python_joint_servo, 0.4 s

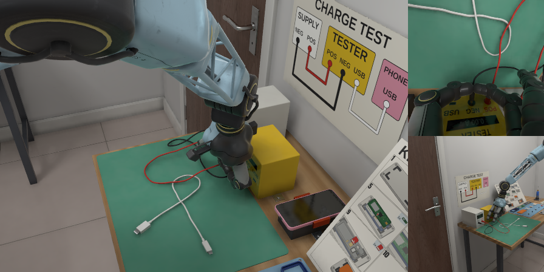R joints 38 63 53 110 -66 35 -52, 698 80 41, 9 23 -97, -24 95 20, 0, tips 0 -17 159, 30 97 176, 0 3 161, -30 95 176. Torso joints 564. Camera 480 -601 692, 18 78 -60, 97 -22 0
arm.servo_j([0.663, 1.102, 0.924, 1.923, -1.156, 0.609, -0.899])
arm.gripper.move(0.000)
arm.move_thumb(0.000, -0.017, 0.159)
arm.move_index(0.030, 0.097, 0.176)
arm.move_middle(0.000, 0.003, 0.161)
arm.move_ring(-0.030, 0.095, 0.176)
torso.move(0.564)

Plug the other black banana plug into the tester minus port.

arm.servo_j([0.652, 1.115, 0.934, 1.883, -1.137, 0.629, -0.926])
arm.move_thumb(0.000, -0.011, 0.155)
arm.move_middle(0.000, -0.007, 0.154)
